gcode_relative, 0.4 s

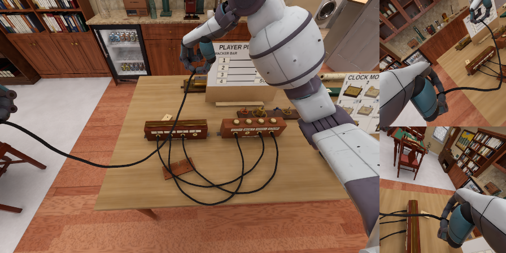R 672 -97 1141, 1 0 -100, 67 74 1, 0, tips 24 45 132, 28 69 135, 9 56 79. L 472 375 1170, 0 1 -100, -96 28 1, 0, tips 24 -43 134, 28 -68 136, 9 -56 79. Base. Head -8 50. Camera 207 -10 1402, 64 -9 -77, -14 -99 0

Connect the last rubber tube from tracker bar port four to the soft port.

T1 G91 G1 X-64.9 Y-55.3 Z12.9 A-0.2 B0.1 C0.9 S0.0
T2 G91 G1 X-2.3 Y-55.3 Z2.2 A0.0 B0.2 C-8.0 S0.0
